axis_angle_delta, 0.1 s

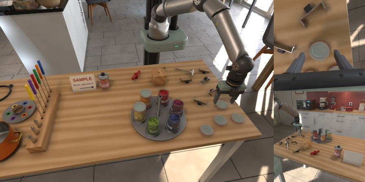R 683 185 41, 0 0 -100, 17 98 0, 74. Base. Camera 1168 -326 667, -71 10 -70, 15 99 -2

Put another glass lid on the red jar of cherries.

position: 0.0 0.0 -1.5; rotation: 0.86 0.08 -0.51 0.1
base: 0.0 0.0 0.0
